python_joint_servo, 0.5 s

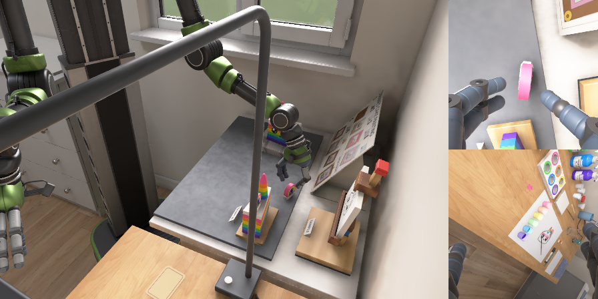R joints 17 6 101 -8 -106 -12, 565 -386 296, 62 -19 -76, 77 -1 64, 126, tips 0 -75 146, 12 74 147, -12 74 147. L joints 22 14 58 10 -35 164, 544 394 85, -6 -1 -100, 98 21 -6, 39, tips 0 28 145, 12 -27 146, -12 -28 146. Torso joints 823. Base. Camera 1114 -273 835, -67 45 -59, 56 83 0
right.servo_j([0.304, 0.109, 1.763, -0.139, -1.843, -0.213])
right.gripper.move(0.126)
right.move_thumb(0.000, -0.075, 0.146)
right.move_index(0.012, 0.074, 0.147)
right.move_middle(-0.012, 0.074, 0.147)
left.servo_j([0.378, 0.236, 1.005, 0.174, -0.612, 2.863])
left.gripper.move(0.039)
left.move_thumb(0.000, 0.028, 0.145)
left.move_index(0.012, -0.027, 0.146)
left.move_middle(-0.012, -0.028, 0.146)
torso.move(0.823)
base.move(0.000, 0.000, 0.000)

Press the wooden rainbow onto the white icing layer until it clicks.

right.servo_j([0.304, 0.108, 1.764, -0.139, -1.843, -0.214])
left.servo_j([0.378, 0.280, 0.867, 0.211, -0.523, 2.815])
left.gripper.move(0.021)
left.move_thumb(0.000, 0.019, 0.145)
left.move_index(0.012, -0.018, 0.147)
left.move_middle(-0.012, -0.019, 0.146)
